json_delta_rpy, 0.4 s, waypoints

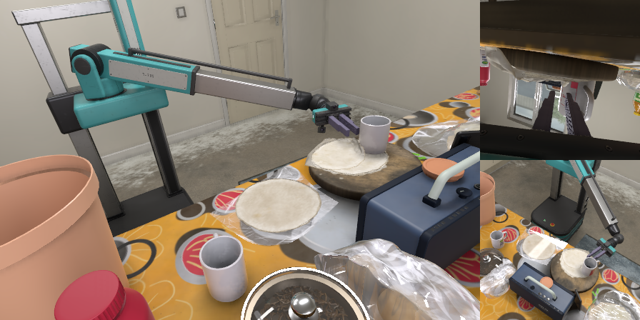R 739 645 831, 95 -31 -3, 31 95 0, 21. Camera 1330 -21 1246, -79 35 -50, 47 87 -12

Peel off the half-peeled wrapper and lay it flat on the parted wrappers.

{"arm": {"position": {"x": 2.0, "y": 0.4, "z": -0.9}, "rotation": {"roll": -0.1, "pitch": -0.2, "yaw": -0.3}, "grip": 0.19}}
